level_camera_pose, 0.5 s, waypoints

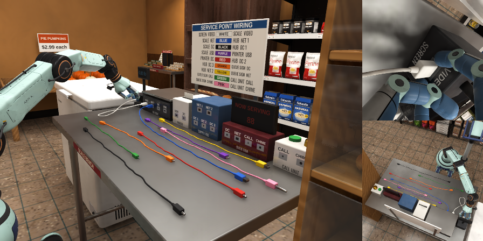R -258 307 1458, 49 80 36, 65 -61 46, 36, tips 0 28 101, 22 12 146, -22 11 146. Base. Camera 1153, 0 28 96, 100 -1 0
R436577614549580536565439546036t500500500i500500500m500500500 B500500500

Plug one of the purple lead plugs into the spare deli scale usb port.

R433574611548580537563439548037t500500501i499501501m503506502
